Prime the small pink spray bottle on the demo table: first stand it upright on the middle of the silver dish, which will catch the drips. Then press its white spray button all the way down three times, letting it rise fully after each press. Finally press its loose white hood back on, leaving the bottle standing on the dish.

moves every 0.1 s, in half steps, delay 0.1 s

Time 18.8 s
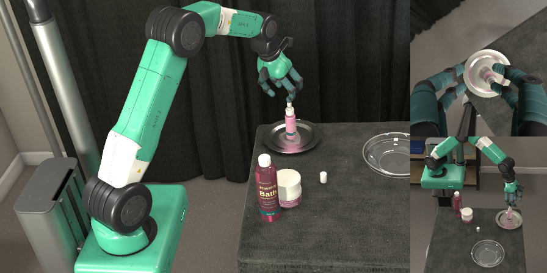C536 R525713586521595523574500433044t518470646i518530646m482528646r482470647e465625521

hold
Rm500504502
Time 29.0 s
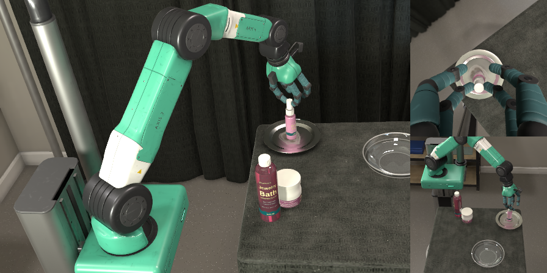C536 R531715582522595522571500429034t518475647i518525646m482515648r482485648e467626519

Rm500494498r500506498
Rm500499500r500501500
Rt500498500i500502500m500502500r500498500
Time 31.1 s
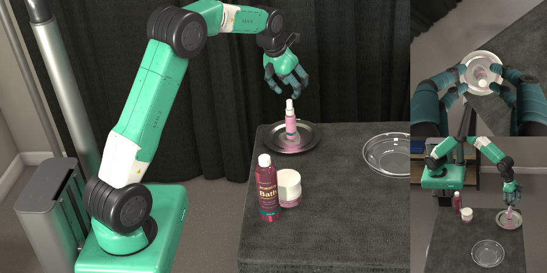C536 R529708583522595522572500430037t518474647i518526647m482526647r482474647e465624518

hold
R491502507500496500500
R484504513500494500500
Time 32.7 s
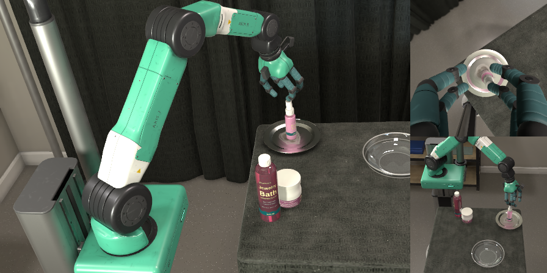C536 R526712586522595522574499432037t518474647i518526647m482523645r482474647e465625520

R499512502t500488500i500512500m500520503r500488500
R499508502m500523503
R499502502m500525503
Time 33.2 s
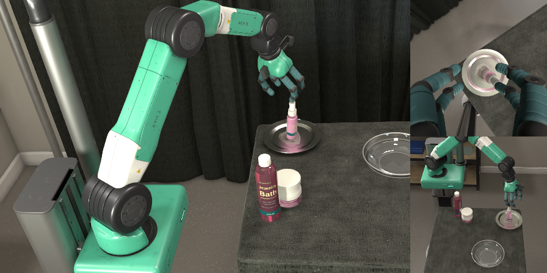C536 R525711586521595522574499432059t518462647i518537647m482545647r482463647e464625520

R499492504m500503500
R499480502m500495500
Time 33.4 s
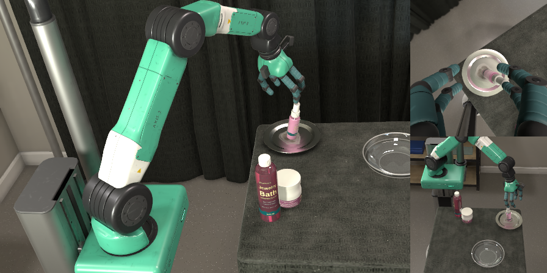C536 R525711586521595522574500432060t518462647i518538646m482551647r482462647e464625520

R499470497m500489500
R495454492m500488499
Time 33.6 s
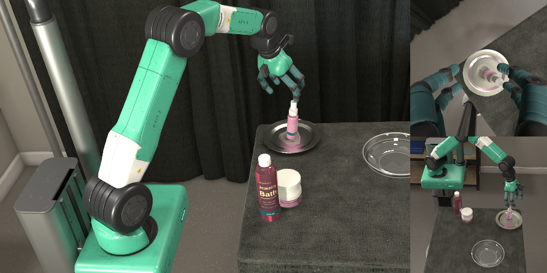C536 R525710586521595523574500432060t518462647i518538646m482550647r482462647e464624520

R485434482
R472424471
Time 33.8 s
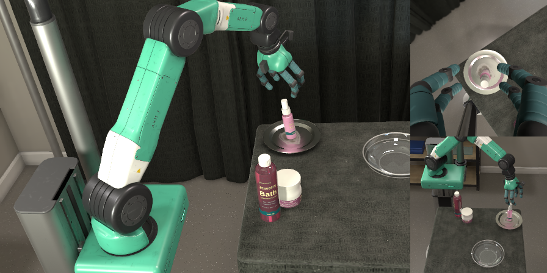C536 R525706586521595523574500432060t518462647i518538646m482542647r482462647e463623518

R460434458
R456450452
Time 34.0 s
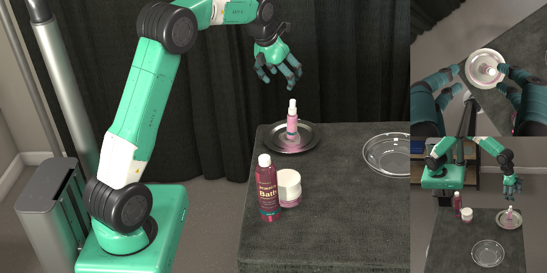C536 R523698583521595523574500432060t518462647i518538646m482539647r482462647e460619515

R460464458
R471474468
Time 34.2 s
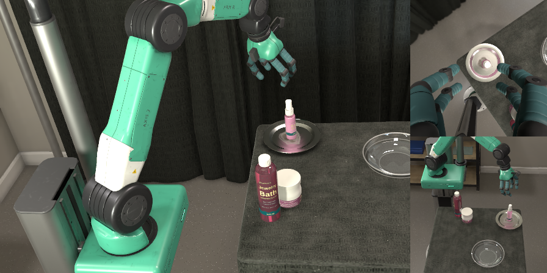C536 R518693578521595523574500432060t518462647i518538646m482539646r482462647e455615510

R482484479
R490492488
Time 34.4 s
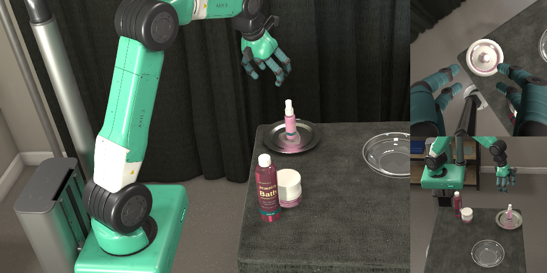C536 R515690575521595523574500432060t518462647i518538646m482539646r482462647e452612506

hold
hold
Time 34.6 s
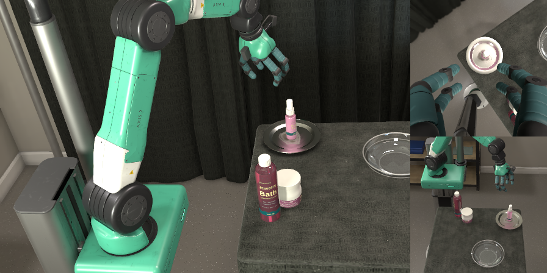C536 R514689573521595523574500432060t518462647i518538646m482539646r482462647e451611505

hold
R500500500
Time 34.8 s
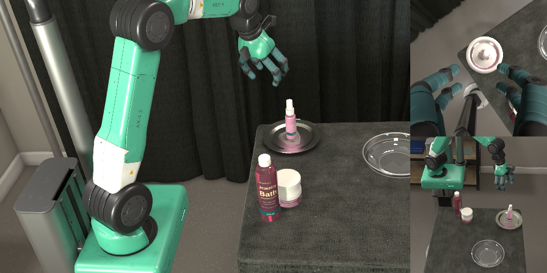C536 R514689573521595523574500432060t518462647i518538646m482539646r482462647e451611505

hold
hold
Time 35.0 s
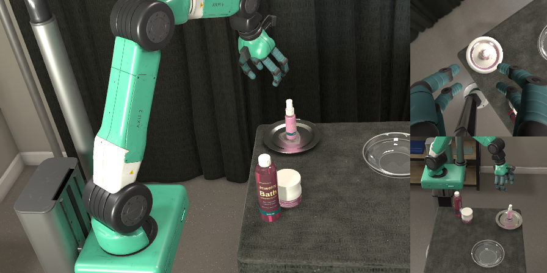C536 R514689573521595523574500432060t518462647i518538646m482539646r482462647e451611505

hold
hold
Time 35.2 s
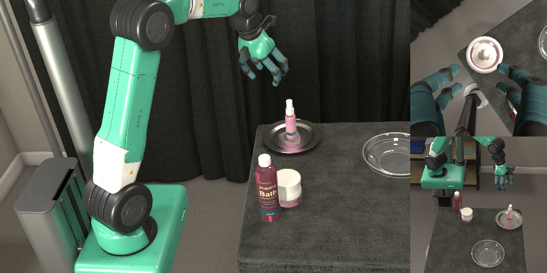C536 R513689573521595523574500432060t518462647i518538646m482539646r482462647e450611505

hold
hold
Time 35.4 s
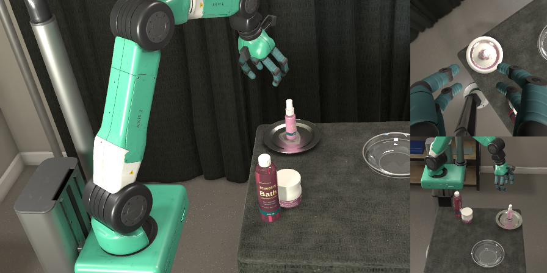C536 R513689573521595523574500432060t518462647i518538646m482539646r482462647e450611505

hold
hold
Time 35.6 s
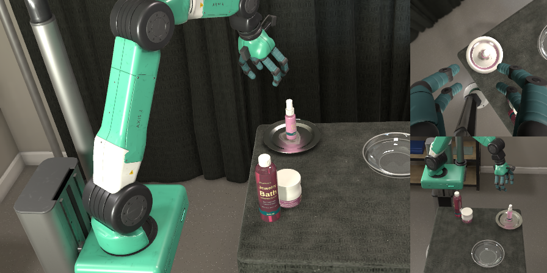C536 R513689573521595523574500432060t518462647i518538646m482539646r482462647e450611505

done
